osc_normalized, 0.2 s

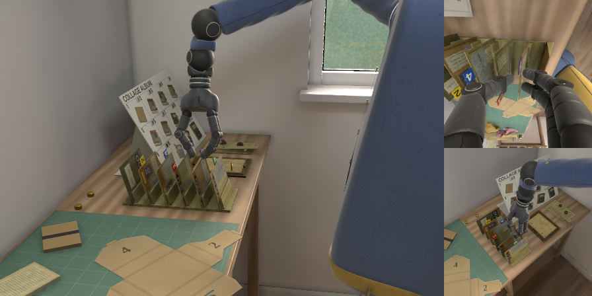R 711 -256 137, -14 30 -94, -93 -37 2, 16, tips 0 -20 177, 15 18 178, -15 18 178. Base. Camera -86 861 654, 51 -79 -35, -85 -53 -2

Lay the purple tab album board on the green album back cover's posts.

[-0.022, -0.008, -0.098, 0.000, 0.000, 0.000, 0.79, 0.000, 0.000, 0.000, 0.000, 0.000, 0.000, 0.000, 0.000, 0.000, 0.000, 0.000, 0.000]
